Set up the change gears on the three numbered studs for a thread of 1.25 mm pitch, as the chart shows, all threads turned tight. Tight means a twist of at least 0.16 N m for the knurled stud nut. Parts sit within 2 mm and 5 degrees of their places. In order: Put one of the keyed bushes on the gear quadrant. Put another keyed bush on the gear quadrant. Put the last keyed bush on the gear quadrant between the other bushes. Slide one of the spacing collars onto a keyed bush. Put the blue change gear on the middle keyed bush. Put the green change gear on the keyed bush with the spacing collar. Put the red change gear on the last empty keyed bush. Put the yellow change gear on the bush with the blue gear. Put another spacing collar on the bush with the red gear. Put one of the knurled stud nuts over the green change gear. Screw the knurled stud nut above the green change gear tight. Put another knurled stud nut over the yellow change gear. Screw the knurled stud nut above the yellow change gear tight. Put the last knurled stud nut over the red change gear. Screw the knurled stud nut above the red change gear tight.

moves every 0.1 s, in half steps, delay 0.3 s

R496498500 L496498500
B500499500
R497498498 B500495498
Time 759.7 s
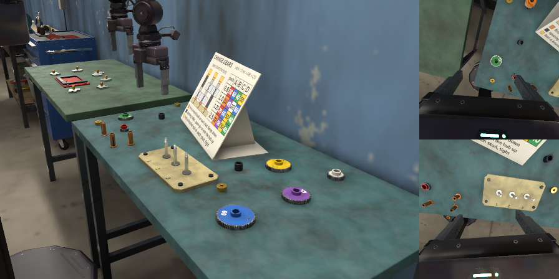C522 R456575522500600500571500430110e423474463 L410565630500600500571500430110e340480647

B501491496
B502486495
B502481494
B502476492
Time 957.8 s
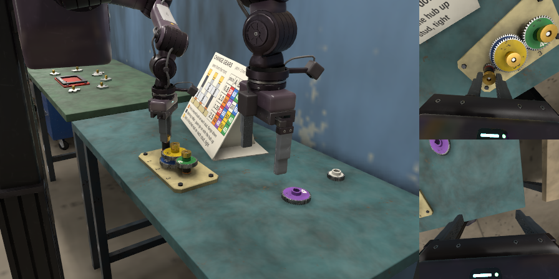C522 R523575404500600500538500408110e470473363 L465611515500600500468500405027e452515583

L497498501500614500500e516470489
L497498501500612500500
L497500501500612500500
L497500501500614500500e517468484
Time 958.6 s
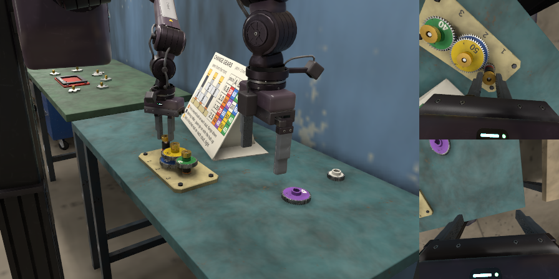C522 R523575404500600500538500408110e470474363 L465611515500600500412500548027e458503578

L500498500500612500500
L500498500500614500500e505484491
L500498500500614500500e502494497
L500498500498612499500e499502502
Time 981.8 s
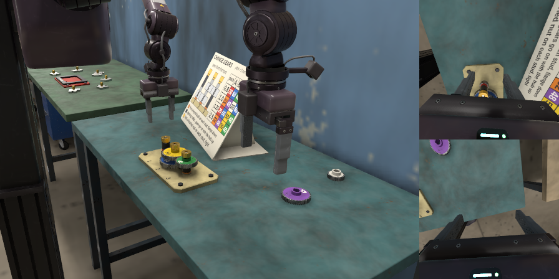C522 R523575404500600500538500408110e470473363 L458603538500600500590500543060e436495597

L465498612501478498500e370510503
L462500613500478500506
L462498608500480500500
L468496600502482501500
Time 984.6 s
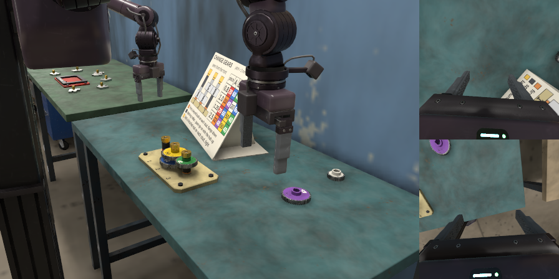C522 R523575404500600500538500408110e470473363 L442602594500600500570500571081e376501604

hold
hold
hold
hold
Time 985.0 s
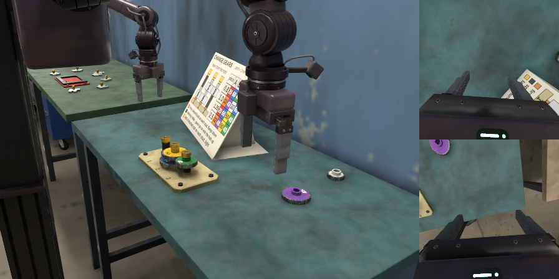C522 R523575404500600500538500408110e470473363 L442602594500600500570500571081e376501604

done
